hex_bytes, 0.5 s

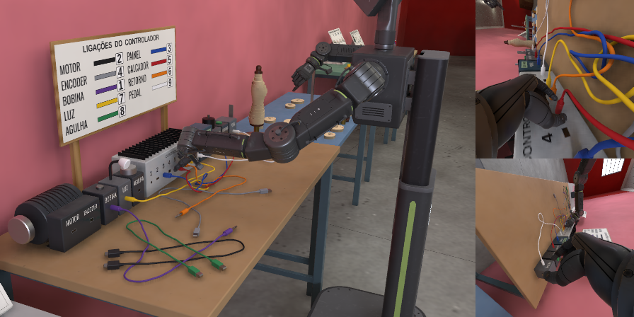R 260 428 2172, -55 81 18, -31 0 -95, 14, tips 12 21 104, 13 58 105, 6 36 62, -8 34 55, -18 33 50. L -187 602 1630, -58 76 31, -45 2 -89, 18, tips 13 -19 104, 13 -61 105, 6 -37 61, -9 -35 53, -18 -34 48. Base. Camera 652, 1 33 94, 100 -2 0

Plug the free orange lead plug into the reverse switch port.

800800800800800800D2F80080080080080080080080080080080080080080080080B7DD518800800800C7880080080080280C8038008008008018108107FA7FE80E800800800
